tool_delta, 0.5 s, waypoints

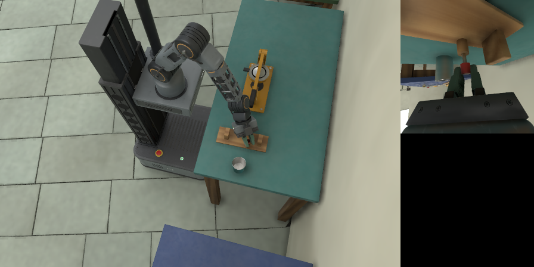R 98 1338 525, 22 77 -60, 94 0 34, 17. Base. Camera 1416, -8 92 39, 100 9 0

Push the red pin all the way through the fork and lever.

R467492405498496514483 B500500500
